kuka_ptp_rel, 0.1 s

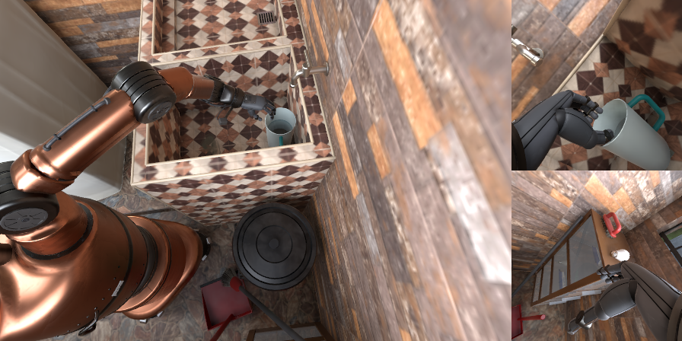R joints -45 31 -2 92 -50 50 67, 476 94 564, 0 0 -100, 100 0 0, 81, tips 13 -10 103, 18 89 104, 3 90 105, -11 90 102. L joints 73 57 -28 75 116 58 -135, 190 761 213, 32 18 -93, -75 -56 -37, 31, tips 13 -18 104, 18 -61 105, 3 -61 105, -10 -62 102. Torso joints 140. Camera 500 389 987, -26 23 -94, 78 62 -6

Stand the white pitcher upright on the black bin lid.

L: PTP_REL {A1 0.32, A2 0.82, A3 0.13, A4 -0.83, A5 0.15, A6 0.01, A7 -0.01}
